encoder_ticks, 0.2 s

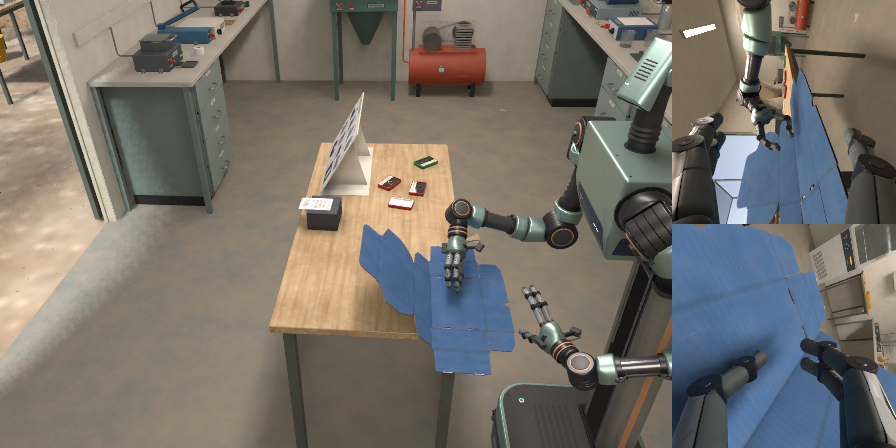R joints 3 -1 103 54 -96 -58, 438 -39 850, 5 82 -58, 35 53 78, 35, tips 0 -27 145, 12 26 147, -12 26 146. L joints -44 16 116 109 -60 -110, 255 80 863, 40 -92 -6, -2 5 -100, 126, tips 0 75 145, 12 -74 147, -12 -74 147. Torso joints 702. Base. Camera 619 1271 1955, 11 -82 -56, -99 -10 -4
2077,2031,3214,2658,954,1393,35,0,-27,145,12,26,147,-12,26,146,1543,2225,3364,3290,1363,791,126,0,75,145,12,-74,147,-12,-74,147,702,0,0,2048

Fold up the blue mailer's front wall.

2071,2033,3189,2656,973,1365,36,0,-28,145,12,26,147,-12,26,147,1578,2181,3355,3234,1343,829,126,0,76,145,12,-74,147,-12,-74,147,702,0,0,2048
